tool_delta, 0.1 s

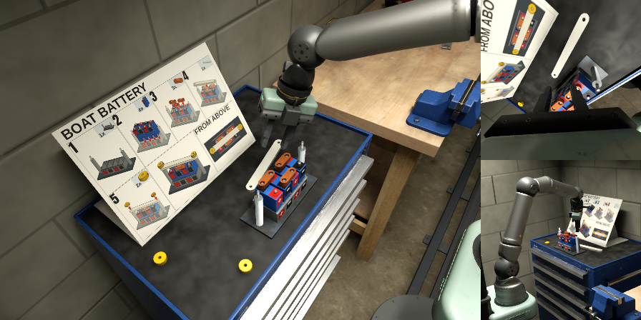R 44 508 538, -28 96 -10, 96 29 8, 37. Camera 1603, -5 72 69, 100 7 0

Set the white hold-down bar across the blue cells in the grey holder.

R526500518495491531500
